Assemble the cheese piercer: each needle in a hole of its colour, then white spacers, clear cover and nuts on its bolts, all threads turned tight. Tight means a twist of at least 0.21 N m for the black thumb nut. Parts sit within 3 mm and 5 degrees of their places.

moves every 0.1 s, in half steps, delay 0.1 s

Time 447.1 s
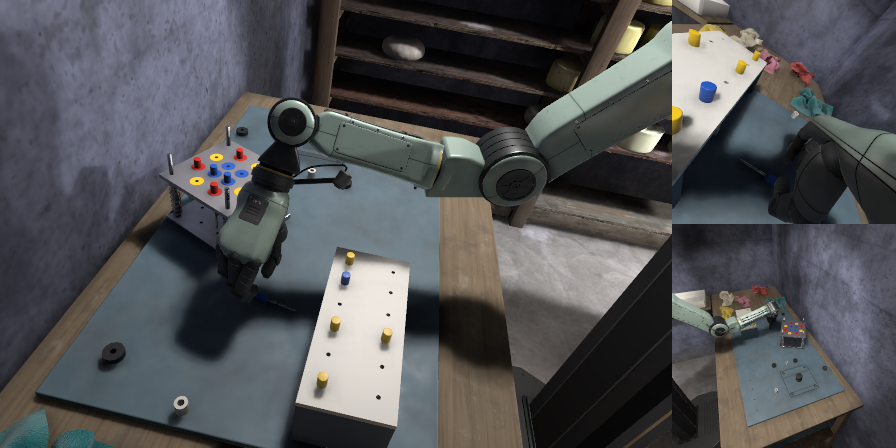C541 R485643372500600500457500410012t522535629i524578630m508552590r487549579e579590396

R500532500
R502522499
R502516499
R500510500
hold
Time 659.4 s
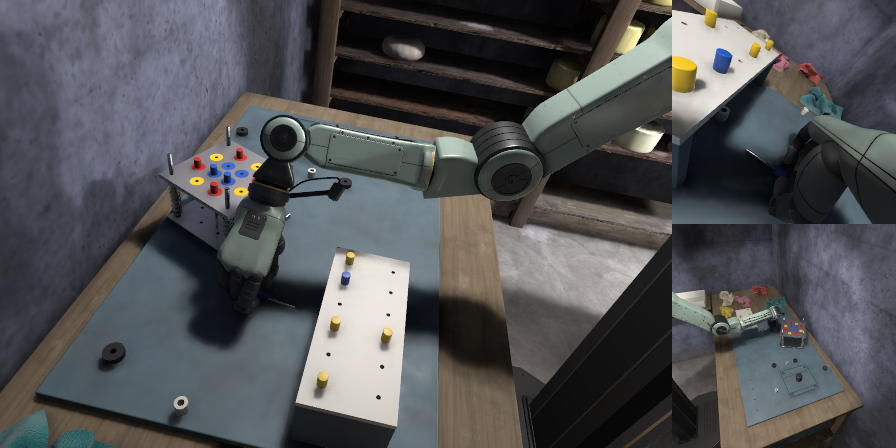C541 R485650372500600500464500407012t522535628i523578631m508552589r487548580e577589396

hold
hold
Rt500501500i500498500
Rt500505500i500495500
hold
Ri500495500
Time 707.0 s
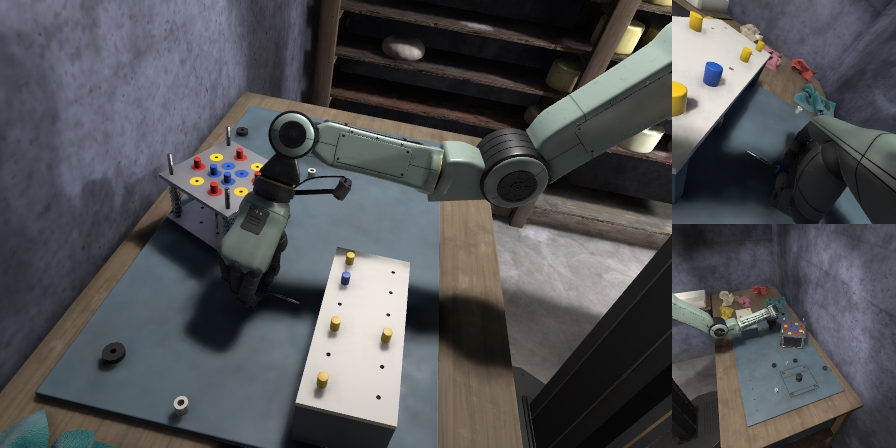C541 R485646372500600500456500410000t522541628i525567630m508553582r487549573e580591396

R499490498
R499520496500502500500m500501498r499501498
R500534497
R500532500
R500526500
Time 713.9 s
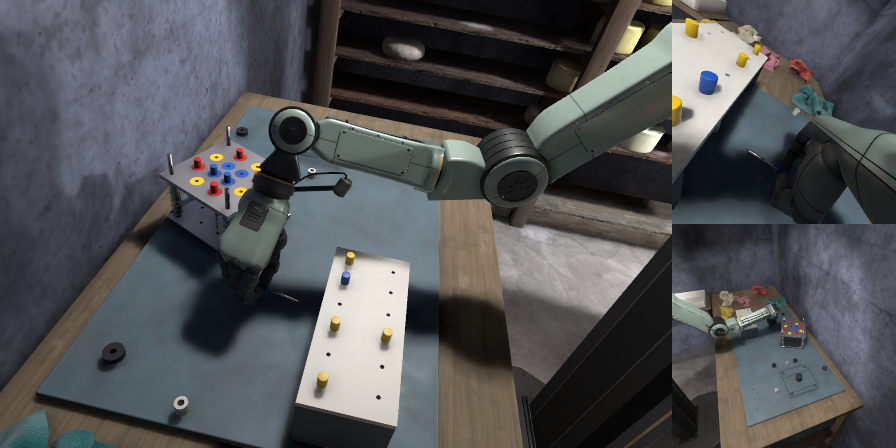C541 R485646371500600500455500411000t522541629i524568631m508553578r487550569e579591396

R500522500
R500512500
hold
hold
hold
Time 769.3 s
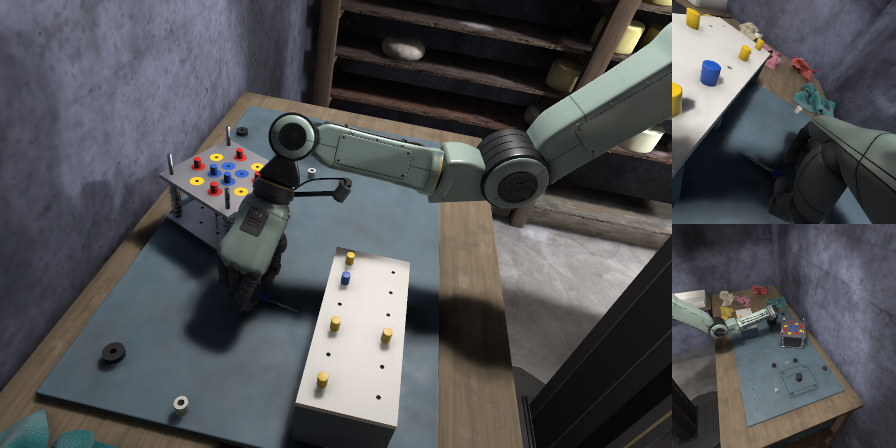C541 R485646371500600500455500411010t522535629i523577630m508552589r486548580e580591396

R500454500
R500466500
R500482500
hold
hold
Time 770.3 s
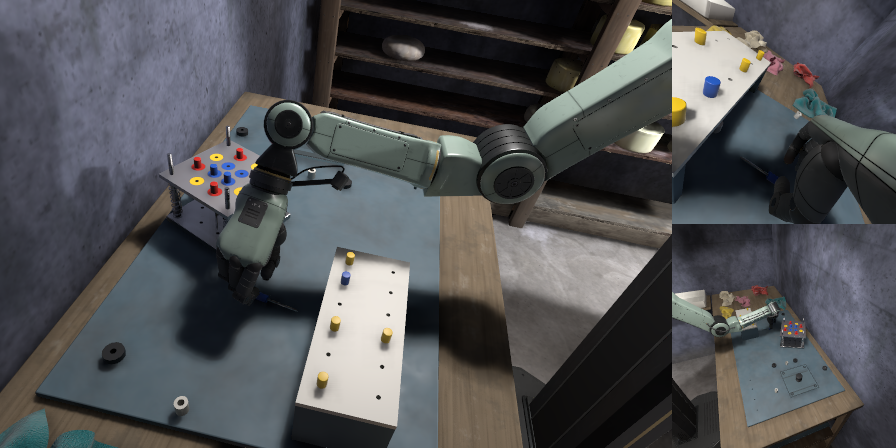C541 R485644371501600500461500408011t522535629i523578630m508552589r486548580e578590396

R500530500
R503526500
R502518499
R500508500
hold
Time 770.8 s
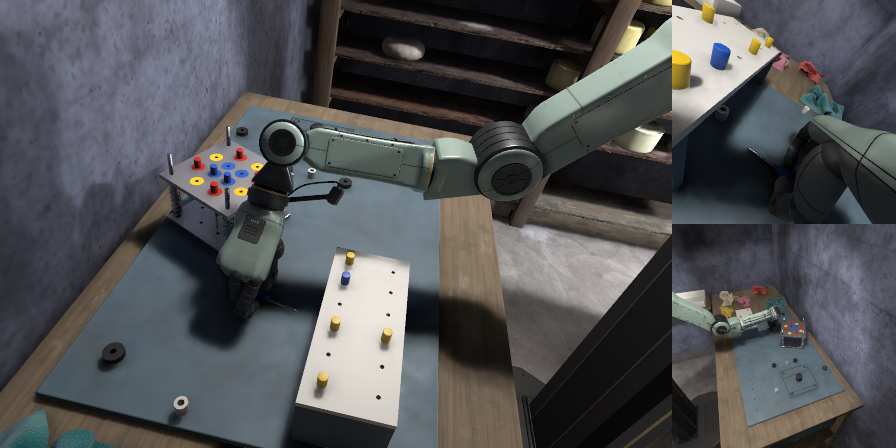C541 R485651371501600500463500407011t522535629i523578630m508552589r486548580e576588396

hold
Rt500503500i500497500
Rt500505500i500495500
hold
Ri501495500
Ri501495500
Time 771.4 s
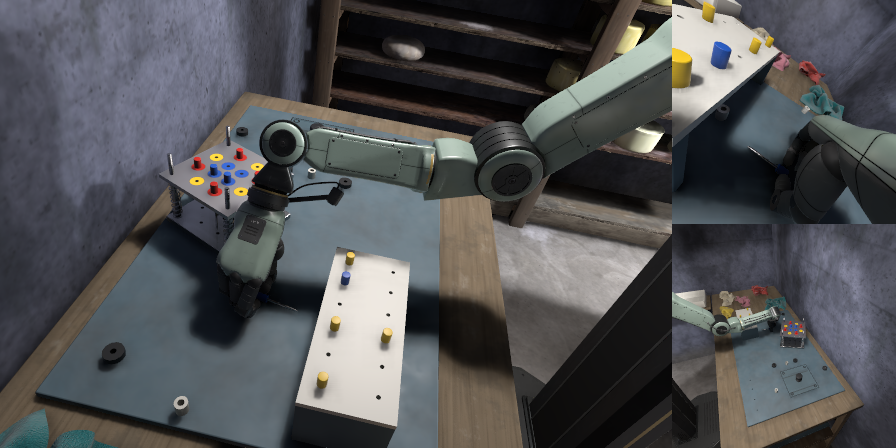C541 R485651371501600500463500407005t522539629i524574631m508552589r486548580e576589396

Rt500501500i500495500
Rt500503500i500495500
Rt500504500i500499500
Rt500501499i500499499
Rt501502498i501496498m500500497r500501497
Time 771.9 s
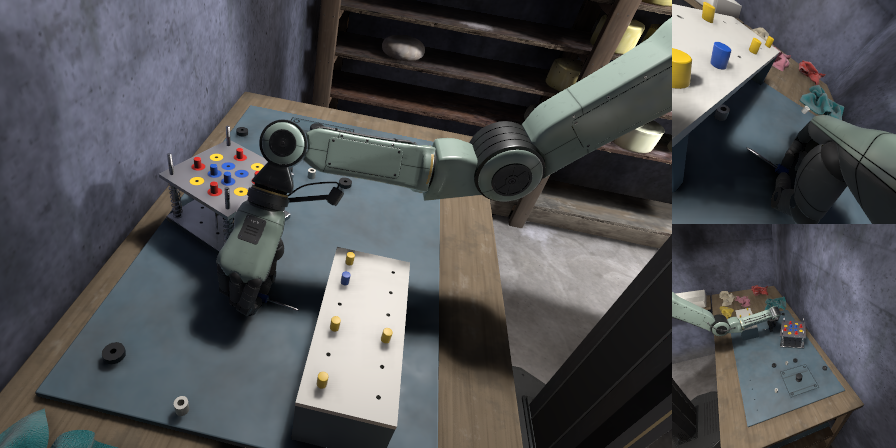C541 R485651371501600500463500407000t522541629i524569631m508552589r486548580e576589396

R500496500m500500496r500500496
R500486500t501503498i501495498m500500496
R500480500t500504498m500500496r500500497
R500478500m500500496r500500497
R500474500m500500496r500500497
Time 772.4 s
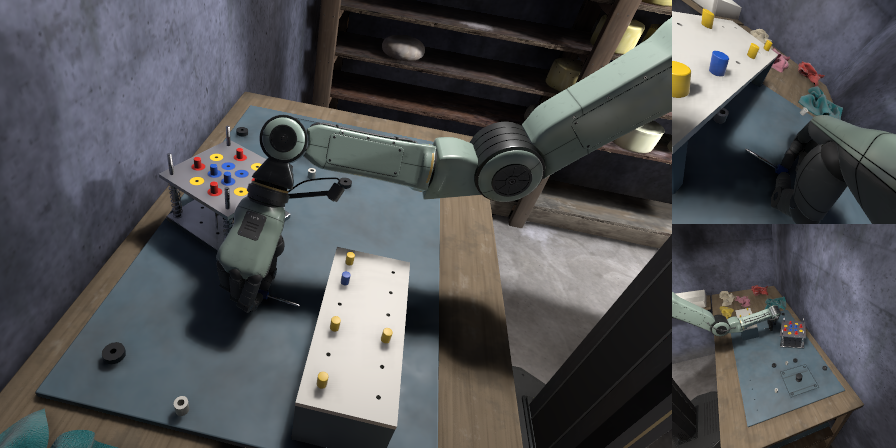C541 R485649371501600500463500407000t522541628i525567631m508552584r486548575e577589396

R500468500500502500500t501504499m500500496r500501497
R500470500500506500500
R501478502500508500500m500501498r500501498
R500498500500510500500
R500524500500510500500r500501498
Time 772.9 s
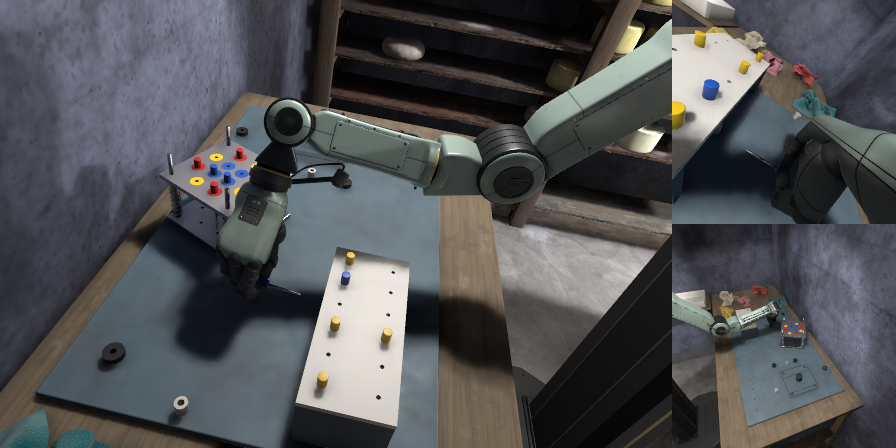C541 R485641371500600500459500409000t522541628i525568631m508553579r486550571e578590396

R502536499500506500500
R500532500
R500524500
R501520502
R501514502
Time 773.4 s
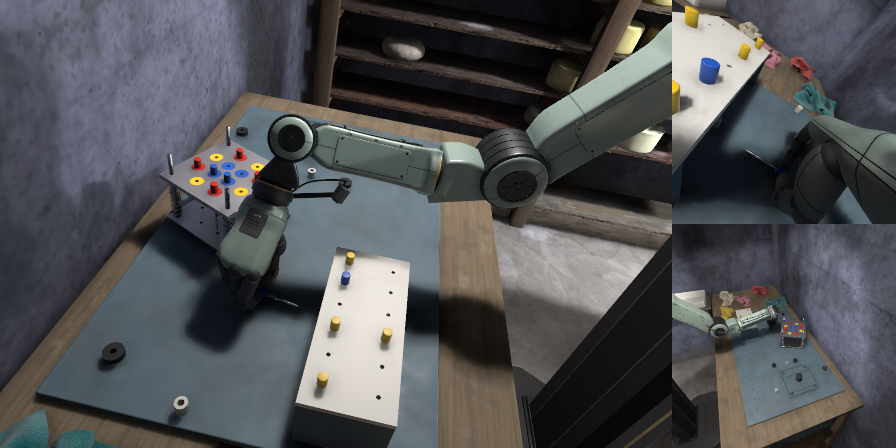C541 R485649371500600500455500411000t522541628i525568631m508554578r486551569e579591396

R500506500
hold
hold
hold
Rt500502499i500498499
Rt499500500i500499500
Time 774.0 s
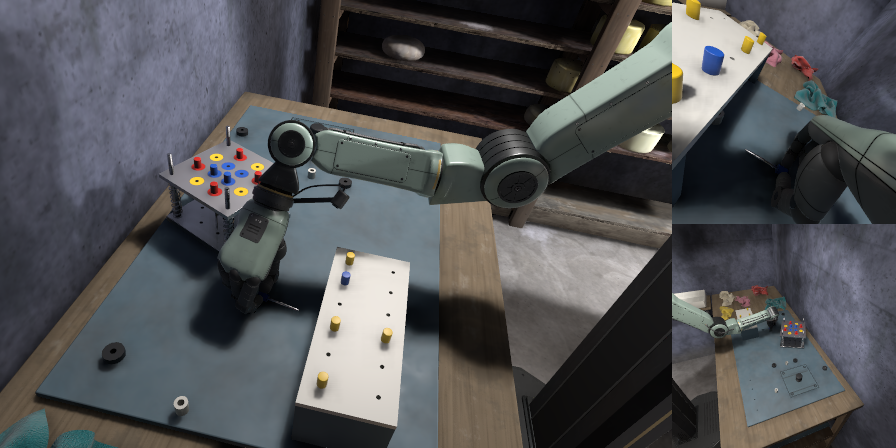C541 R485650371500600500455500411000t522541628i525568631m508554578r486551569e580591396

Rt500499500i500501500
hold
Rt501499500i500501500
Rt500499500i500501500
Rt500495500i499505500m500500501r500500501
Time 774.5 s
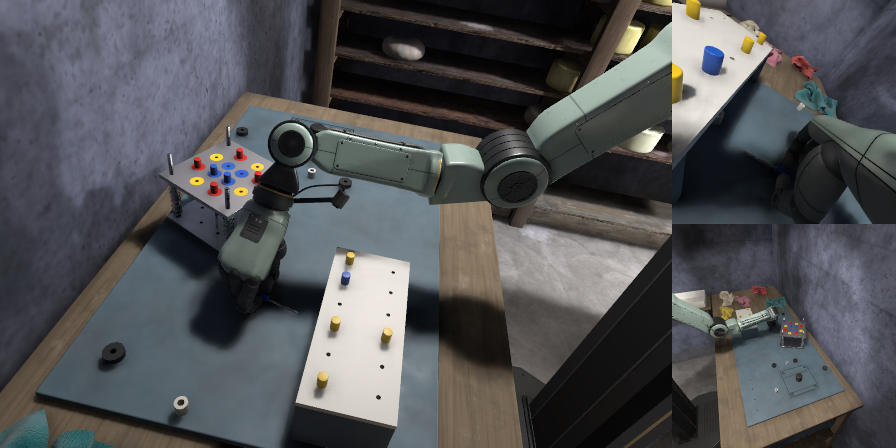C541 R485650371500600500455500411002t522540629i525569631m508554578r486551569e580591396

Rt500494500i499508500m500499505r500499505
Rt500496500m500499508r500499507
Rt501500500m500500507r500499507
Rm500500505r500499505
Rt500501500m500500503r500499503
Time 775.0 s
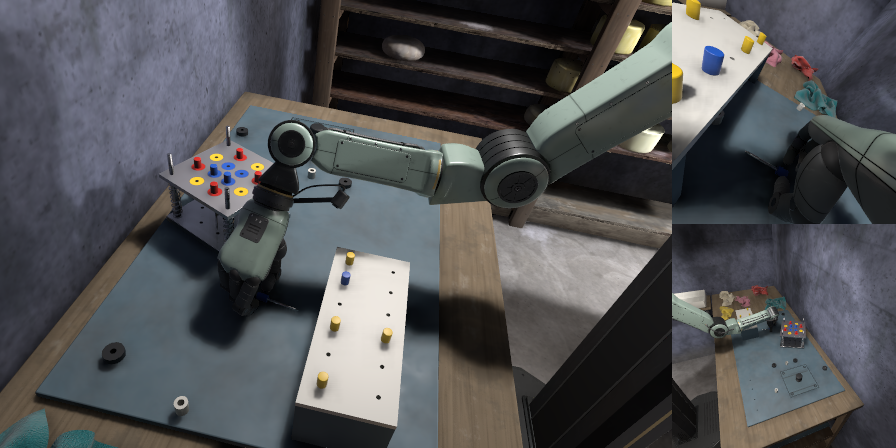C541 R485650371500600500455500411010t522535629i524577631m508553586r486549577e580591396

Rm500500502
Rr500500501
Rm500500501
hold
R500492500
R500478500
R500464500
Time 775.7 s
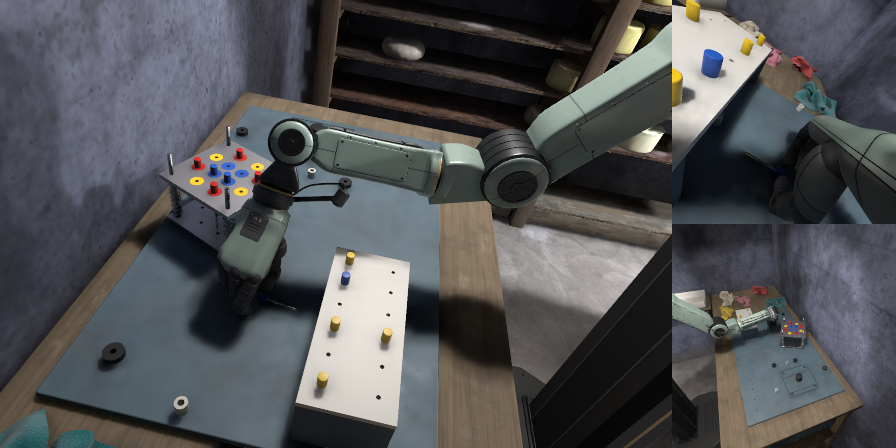C541 R485649371500600500455500411010t522536629i524577631m508552589r486548579e580591396

R500454500
R500454500
R500460500
R500472500
hold
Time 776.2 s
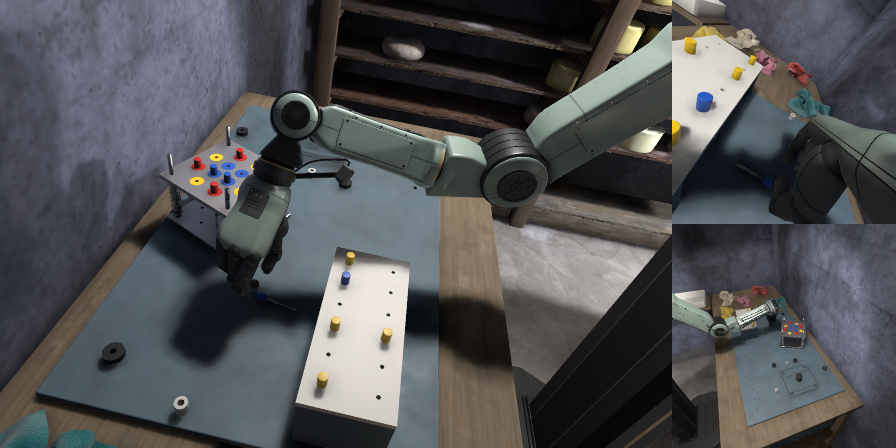C541 R485638371500600500455500411010t522536629i524577631m508552589r486548579e579591396

hold
hold
hold
R501514502500496500500t500499500i500501499
R501530502500492500500
R500540500500490500500
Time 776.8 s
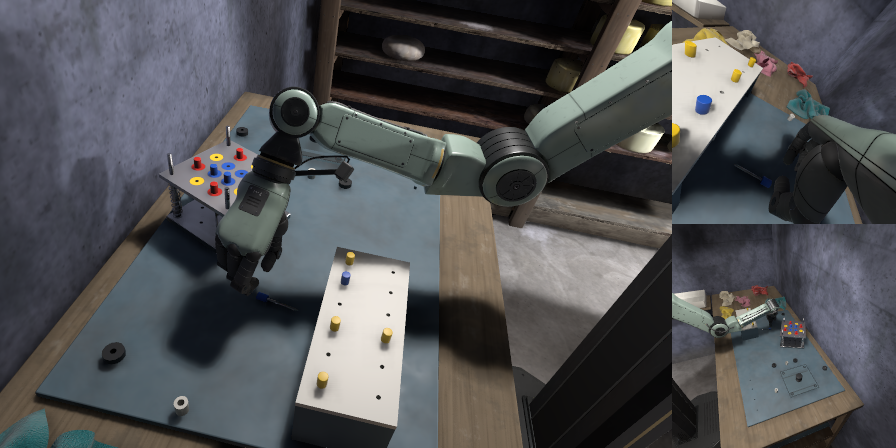C541 R485638371500600500456500410010t522536629i524577631m508552589r486548579e579591396

R500542500500490500500
R502538499
R502530499
R500524500
R500516500
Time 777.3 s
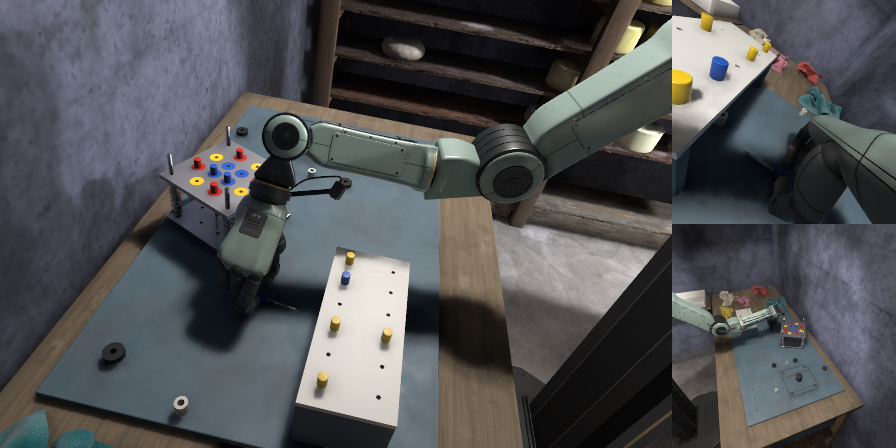C541 R485649371501600500462500408011t522535629i524578630m508552589r486548579e577589396

R500508500
hold
hold
hold
Rt500503500i500497500
Rt500505500i500496500
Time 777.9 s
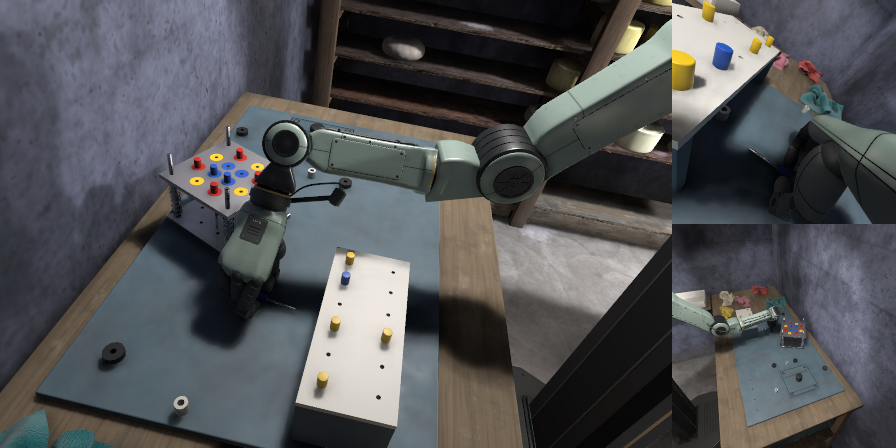C541 R485651371500600500462500408011t522535629i524578630m508552589r486548579e578590396

Ri500496500
Ri500495500
Ri500495500
Rt500501500i501495500
Rt500502500i501495500
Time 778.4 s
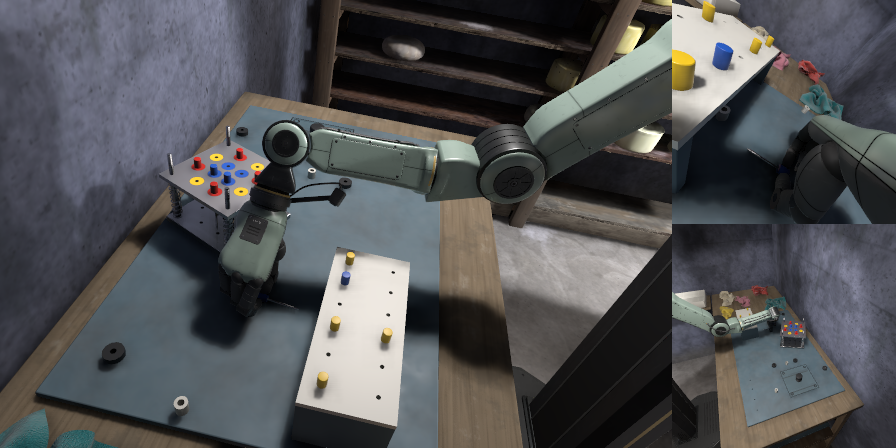C541 R485651371500600500462500408003t522540629i524572630m508552589r486548579e578590396

Rt500503500i501495500
Rt500500499i500499500
Rt500502498i500498498m500500498r500500498
Rm500500496r500500496
Rt501504499i501496498
